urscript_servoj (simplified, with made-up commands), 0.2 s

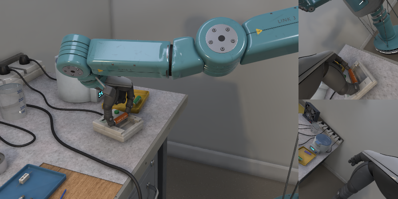R joints 118 13 -72 93 -111 103 -106, 537 -11 319, 0 0 -100, 100 0 0, 96, tips 15 -12 123, 21 106 124, 4 106 125. L joints 82 30 -33 24 80 -106 -114, 592 358 45, 5 -8 -100, 23 97 -7, 33, tips 16 -15 124, 15 -79 126, 6 -45 63. Torso joints 206. Camera 247 1004 460, 34 -82 -46, -93 -38 -1
right: servoj([2.0637, 0.2265, -1.2586, 1.6230, -1.9328, 1.7990, -1.8443])
right: rq_move(0)
right: set_thumb([0.015, -0.012, 0.123])
right: set_index([0.021, 0.106, 0.124])
right: set_middle([0.004, 0.106, 0.125])
left: servoj([1.4360, 0.5313, -0.5794, 0.4246, 1.3959, -1.8503, -1.9965])
left: rq_move(169)
left: set_thumb([0.016, -0.015, 0.124])
left: set_index([0.015, -0.079, 0.126])
left: set_middle([0.006, -0.045, 0.063])
set_torso([0.206])

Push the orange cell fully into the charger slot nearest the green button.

left: servoj([1.3973, 0.5601, -0.5555, 0.5470, 1.4160, -1.8674, -1.9198])
left: rq_move(142)
left: set_thumb([0.015, -0.008, 0.124])
left: set_index([0.015, -0.085, 0.126])
left: set_middle([0.006, -0.043, 0.069])
